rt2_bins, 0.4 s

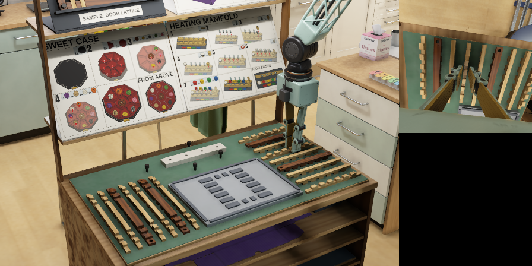R 719 194 42, 0 0 -100, -100 0 0, 22. Base. Camera -620 1306 950, 78 -43 -45, -49 -87 0

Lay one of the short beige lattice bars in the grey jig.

0 128 129 127 128 128 128 254 128 128 128
